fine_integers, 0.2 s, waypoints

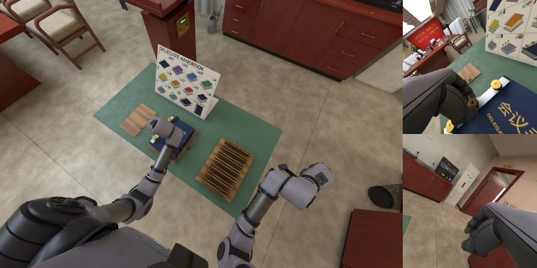R 477 -336 223, 31 -26 -91, 70 -59 41, 15, tips 15 31 125, 22 61 125, 5 62 125, -12 62 121, -31 63 110. L 419 377 88, 5 1 -100, -29 -96 -2, 13, tips 14 -31 124, 22 -61 126, 5 -57 125, -12 -43 56, -28 -40 51. Base. Camera 212 25 807, 35 17 -92, 43 -90 0
47739,-33593,22349,24955,11625,2538,1518,1523,3136,12477,2171,6128,12549,500,6179,12546,-1212,6211,12146,-3139,6293,10951,41944,37745,8836,-30930,4531,-820,1333,1403,-3086,12400,2168,-6114,12595,500,-5723,12457,-1175,-4255,5577,-2772,-4004,5076,0,0,0

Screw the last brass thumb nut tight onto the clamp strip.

47710,-33604,22336,24954,11625,2538,1513,1517,3153,12474,2147,6146,12553,500,6242,12543,-1217,6116,12110,-3125,6293,10952,41944,37744,8336,-30894,4802,-822,0,2138,-7328,10221,1967,-3505,11398,500,-3950,11467,-1164,-4259,5570,-2741,-3967,5108,3,-5,1
